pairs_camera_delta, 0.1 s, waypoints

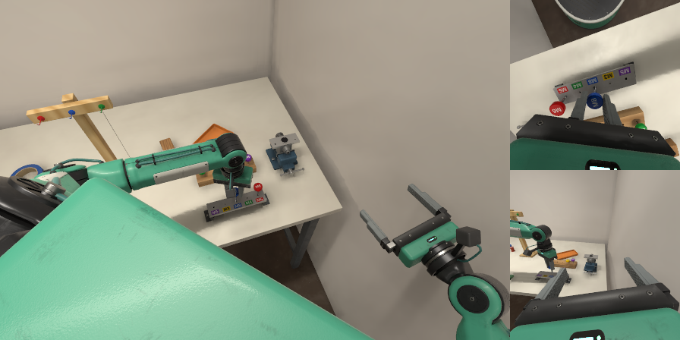R 288 72 581, -37 -65 66, 89 -46 5, 110. L -64 72 876, 0 59 81, -99 -14 10, 29. Camera 853, 0 -59 -81

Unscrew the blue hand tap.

R: position x=+0 y=+0 z=+0 | L: position x=+0 y=-3 z=+2 rotation rx=+0.3 ry=-30.0 rz=-41.7 grip=-6
